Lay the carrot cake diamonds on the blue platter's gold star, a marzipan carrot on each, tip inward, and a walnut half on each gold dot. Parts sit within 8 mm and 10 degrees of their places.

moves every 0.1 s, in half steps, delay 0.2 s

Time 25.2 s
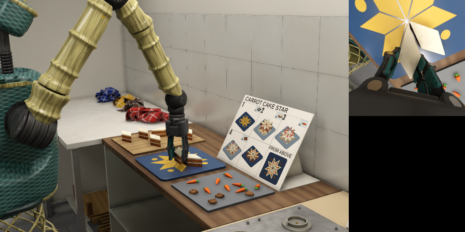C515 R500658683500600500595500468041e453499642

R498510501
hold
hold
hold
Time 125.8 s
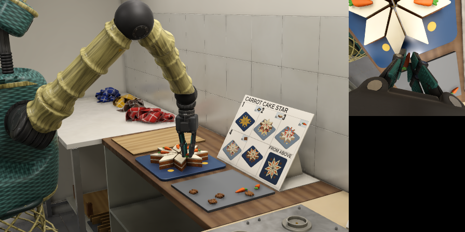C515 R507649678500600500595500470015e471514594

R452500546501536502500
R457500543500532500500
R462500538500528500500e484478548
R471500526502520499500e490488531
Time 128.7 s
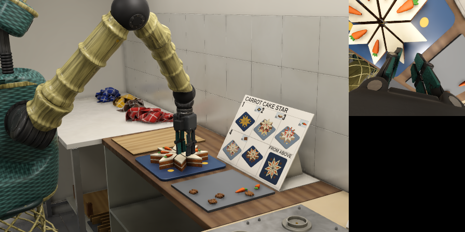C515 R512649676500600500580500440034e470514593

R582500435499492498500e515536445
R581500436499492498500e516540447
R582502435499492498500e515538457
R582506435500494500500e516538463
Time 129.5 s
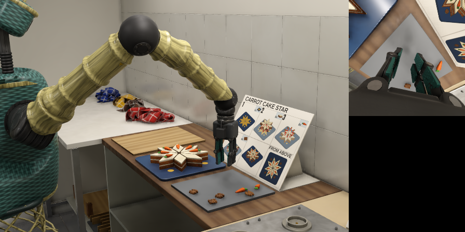C515 R549651647499600501586501449034e477531573

R570524444499494498500e523542487
R560524452499494498500e520538491
R545518465e517528497
R529512479499498498500e511518499
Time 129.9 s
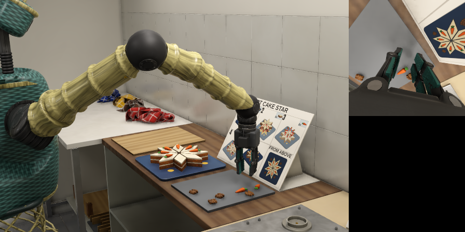C515 R565656634499600501589501454034e482541570

R513504490
hold
hold
R499498503
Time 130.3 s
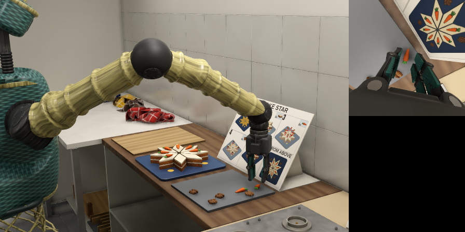C515 R571658630499600500590501456034e484544569

R499502503499498498494
R499516503499496498500
R498530504500494500500
R498534504
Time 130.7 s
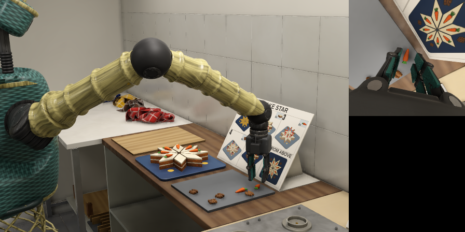C515 R571659630500600500590500457028e484544570

R498526501
R498512501
hold
hold
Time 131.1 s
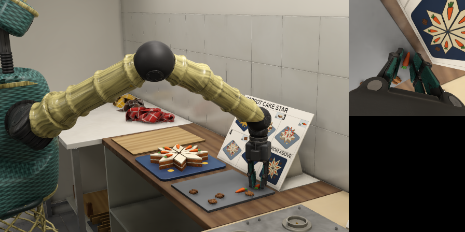C515 R571665630500600500591500459028e486546571

R500498500500500500485
hold
hold
hold
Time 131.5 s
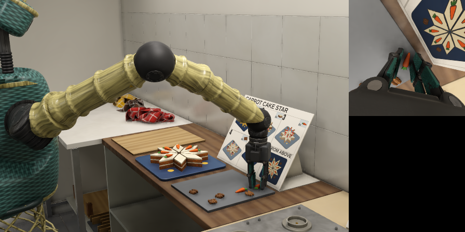C515 R571666630500600500591500459020e486546571

hold
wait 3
R498498504
hold
R498498501
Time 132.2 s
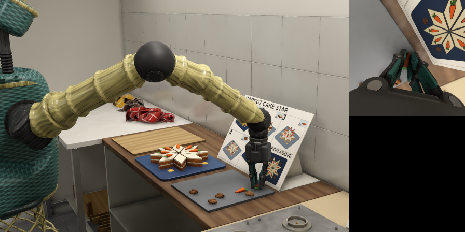C515 R571666631500600500591500459015e486546571

hold
hold
R498482501
R496466505
R475452521500494500500e483476494
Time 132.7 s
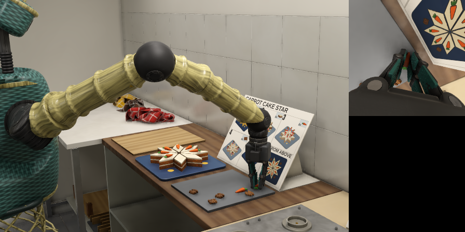C515 R571664630500600500591500458015e485545571

R454448540500488500500e478468494
R438452556499484498500e477462499
R426460565498484501500e479462507
R421472568498484501500e482464513
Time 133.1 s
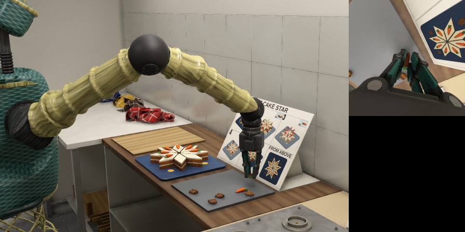C515 R562654638501600500594499466015e481538570

R422480570500484500500e485466518
R419486572501484502500e489470520
R417490573501484502500e492474526
R419496572501484502500e494476531
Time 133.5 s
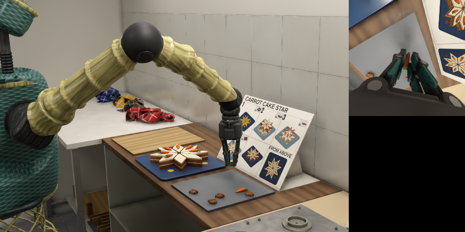C515 R545649653501600500597499477015e477531574

R419500572501484502500e496478534
R419500572501484502500e498478538
R419500572501484502500e499478542
R419500572500482500500e500478544
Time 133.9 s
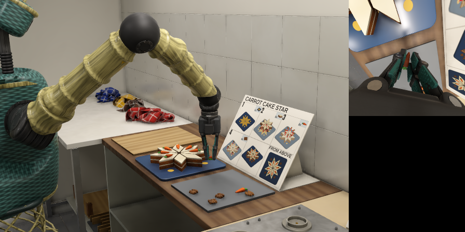C515 R527649668501600500599499489015e476525581

R419500569500484500500e500480548
R426500565501486502500e499482547
R436500557501486502500e500486544
R451500544501490502500e500492532
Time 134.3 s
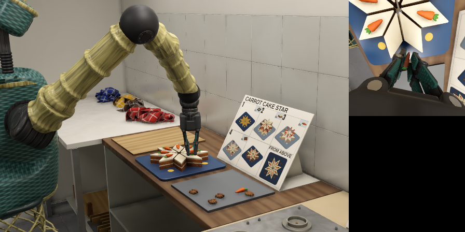C515 R509649683501600499600499501015e475520592

R467500528501494502500
R485500513
hold
hold
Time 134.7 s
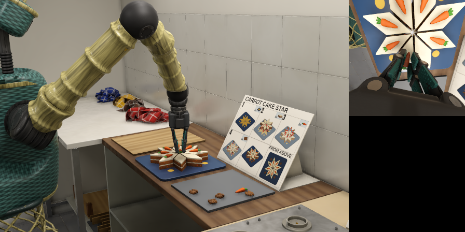C515 R502649689500600499600500507015e475518598

hold
R500516500
R500530500
R500532500
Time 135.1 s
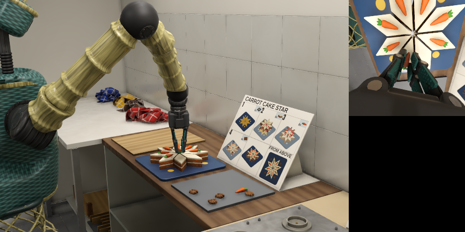C515 R502650689500600500600500507015e475518599

R500524500500500500508
hold
R500502500
hold
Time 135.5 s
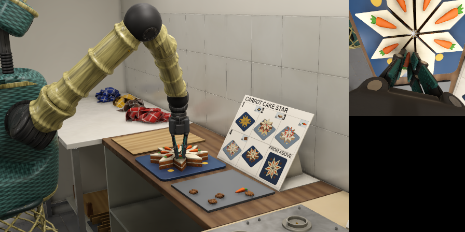C515 R502656689500600499600500507023e477520601

hold
hold
R498484501
R502470496502502499500
R520468479500512500500e489494465
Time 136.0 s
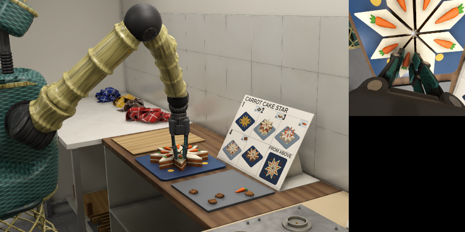C515 R502655689500600500600500507023e477519601

R541476458500524500484e491500457
R559486446500532500500e491504457
R562494439500534500500e493506460
R564496438500534500500e495508464
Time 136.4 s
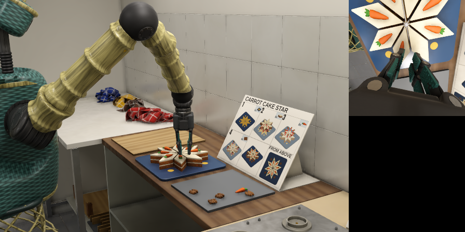C515 R510649681500600500600500491011e475519592

R564498438500534500500e496508468
R566500437499536498500e496508472
R566500437497536499500e498508476
R566500437498534501500
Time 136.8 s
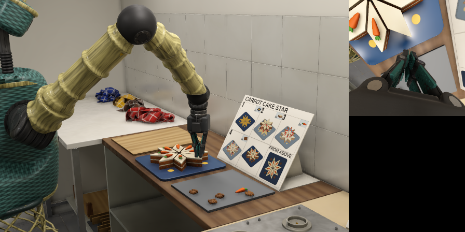C515 R524649668500600501594500465004e474521584

R564502438500534500500
R564506438499534498500
R564508438499536498500e506514487
R565512440499536498500e510520485
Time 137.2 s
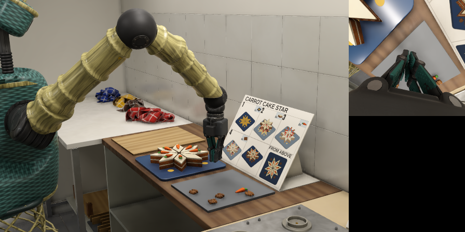C515 R539650654499600501581501442004e474524579

R564516438499534498500e511520491
R562520439499534498500e514520497
R561522442499534498500e517522497
R555522448499530498500e519522501
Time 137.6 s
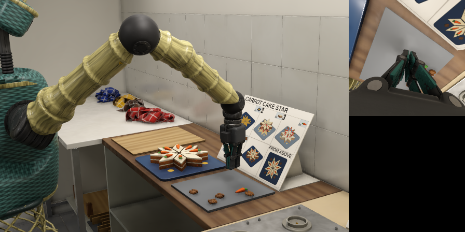C515 R553653641500600500563501422004e477528576

R547522453500526500500e517522502
R536516466499520498500e513516502
R522512478499514498500
R509502492
